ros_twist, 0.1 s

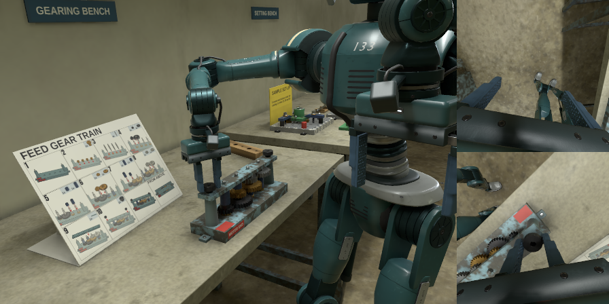R 435 -117 138, 0 0 -100, 100 5 0, 35. L 369 380 290, 0 0 -100, 19 -98 0, 110. Base. Camera 746 684 492, -40 -87 -30, -90 44 -6

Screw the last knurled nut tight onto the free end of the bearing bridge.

right_twist: {linear: {x: 0.000, y: 0.000, z: 0.000}, angular: {x: 0.00, y: 0.00, z: 0.00}}
right_gripper: {position: 0.046}
left_twist: {linear: {x: 0.000, y: 0.000, z: 0.000}, angular: {x: 0.00, y: 0.00, z: 0.00}}
left_gripper: {position: 0.110}
cmd_vel: {linear: {x: 0.000, y: 0.000}, angular: {z: 0.00}}
